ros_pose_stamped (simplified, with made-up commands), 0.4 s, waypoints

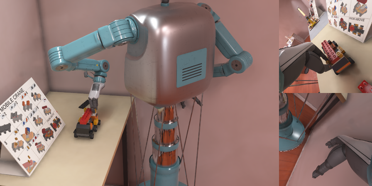R 93 -275 -12, -28 -30 -91, 87 33 -38, 96, tips 15 -12 123, 21 106 124, 4 106 125. L 217 294 97, -1 1 -100, 70 -71 -1, 7, tips 15 -31 124, 16 -60 126, 6 -44 64. Base. Camera -1194 1030 982, 72 -52 -45, -59 -81 -1
right_pose: {position: {x: 0.0928, y: -0.2748, z: -0.0115}, orientation: {x: -0.541, y: -0.814, z: 0.209, w: 0.033}}
right_gripper: {position: 0.0960}
right_thumb: {thumb_x: 0.0150, thumb_y: -0.0120, thumb_z: 0.1231}
right_index: {index_x: 0.0212, index_y: 0.1057, index_z: 0.1242}
right_middle: {middle_x: 0.0040, middle_y: 0.1062, middle_z: 0.1253}
left_pose: {position: {x: 0.2169, y: 0.2941, z: 0.0971}, orientation: {x: -0.925, y: -0.379, z: 0.002, w: 0.004}}
left_gripper: {position: 0.0066}
left_thumb: {thumb_x: 0.0148, thumb_y: -0.0306, thumb_z: 0.1244}
left_index: {index_x: 0.0158, index_y: -0.0599, index_z: 0.1258}
left_middle: {middle_x: 0.0065, middle_y: -0.0443, middle_z: 0.0637}
base: {forward: 0.0000, left: 0.0000, turn_left: 0.000}

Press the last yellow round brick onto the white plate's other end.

right_pose: {position: {x: 0.0930, y: -0.2747, z: -0.0113}, orientation: {x: -0.541, y: -0.814, z: 0.209, w: 0.033}}
right_thumb: {thumb_x: 0.0150, thumb_y: -0.0119, thumb_z: 0.1231}
right_index: {index_x: 0.0212, index_y: 0.1056, index_z: 0.1243}
left_pose: {position: {x: 0.2170, y: 0.2942, z: 0.1170}, orientation: {x: -0.925, y: -0.379, z: 0.002, w: 0.004}}
left_gripper: {position: 0.0135}
left_thumb: {thumb_x: 0.0156, thumb_y: -0.0268, thumb_z: 0.1244}
left_index: {index_x: 0.0147, index_y: -0.0667, index_z: 0.1257}
left_middle: {middle_x: 0.0065, middle_y: -0.0433, middle_z: 0.0710}
base: {forward: -0.0001, left: 0.0001, turn_left: 0.000}
